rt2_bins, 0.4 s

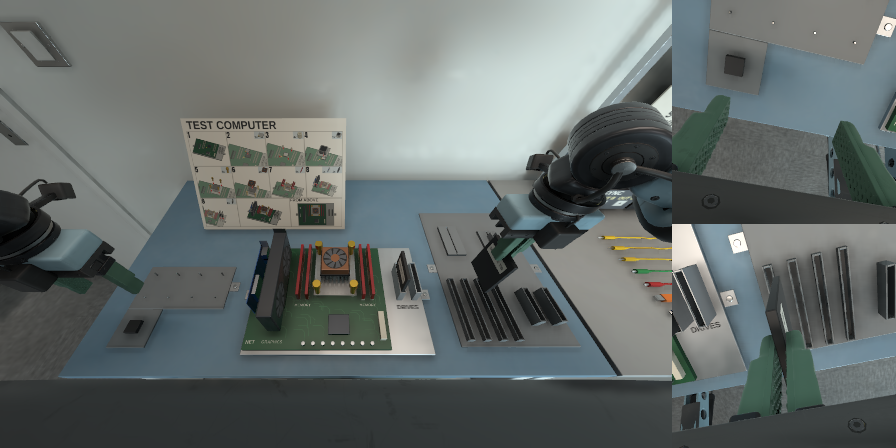R 398 -299 185, 0 0 -100, 0 -100 0, 6. L 339 375 178, 0 0 -100, -1 -100 0, 78. Base. Head 0 50. Camera 181 0 524, 64 0 -77, 0 -100 0

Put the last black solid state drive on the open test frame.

0 140 197 125 128 128 128 255 128 128 128 128 128 128 74 128 128 128 128 128
